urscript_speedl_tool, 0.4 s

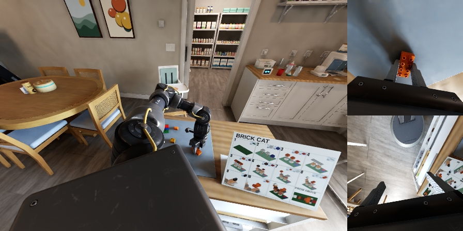R 340 322 -83, 0 100 0, -39 0 92, 110. L 153 663 457, 1 100 0, 80 0 61, 31. Base. Head 67 39. Camera 691, 0 63 78, 100 0 0

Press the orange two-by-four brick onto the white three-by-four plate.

speedl(in_tool([0.000, 0.000, 0.000, 0.00, 0.00, 0.00]), a=5) # right
rq_move(0) # right
speedl(in_tool([0.058, -0.013, -0.075, 0.01, 0.01, 0.08]), a=5) # left
rq_move(255) # left
set_base([0.000, 0.000, 0.000])
set_head([0.00, 0.00])
